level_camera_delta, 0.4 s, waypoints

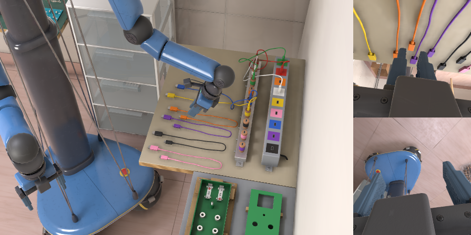R -406 1166 674, 0 100 0, -79 0 -62, 94. L 16 1329 1106, -44 89 12, -26 0 -96, 20. Base. Camera 1387, -3 78 63, 100 3 0

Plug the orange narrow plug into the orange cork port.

R500500500 L470536508504499515500 B500500500
